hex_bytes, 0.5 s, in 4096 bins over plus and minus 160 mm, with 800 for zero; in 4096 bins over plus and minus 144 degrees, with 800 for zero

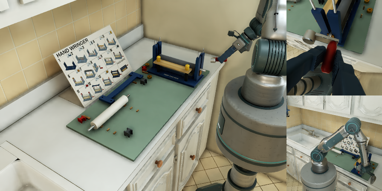R 405 709 1269, -65 76 1, 40 33 86, 20. Base. Camera 852, -1 60 80, 100 2 0

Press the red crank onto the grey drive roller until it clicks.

5FA938AC07C888D855E64800800800
